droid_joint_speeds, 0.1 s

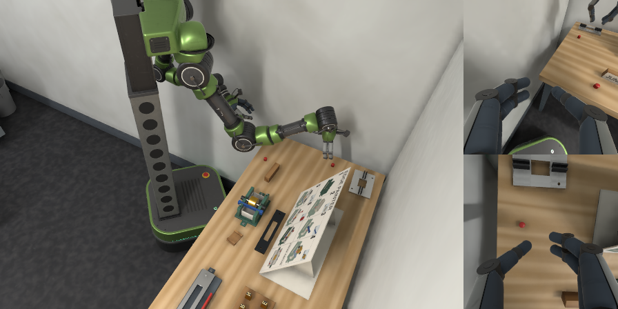R joints 21 24 95 29 -98 108, 620 -398 112, 12 -24 -96, -57 -81 13, 28, tips 0 -23 146, 12 21 147, -12 22 147. L joints -50 -27 135 19 -46 94, 359 -59 117, 77 -27 -57, -33 -94 0, 34, tips 0 26 145, 12 -25 147, -12 -25 147. Torso joints 567. Base. Camera -84 -1281 1229, 19 65 -74, 96 -27 1

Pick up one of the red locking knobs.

[-0.07, 0.65, -1.09, 0.16, -0.14, -0.04, 0.78, 0.000, 0.000, 0.000, 0.000, 0.000, 0.000, 0.000, 0.000, 0.000, 0.00, 0.00, 0.00, -0.01, 0.00, 0.01, 0.73, 0.000, 0.000, 0.000, 0.000, 0.000, 0.000, 0.000, 0.000, 0.000, 0.000, 0.000, 0.000, 0.00]
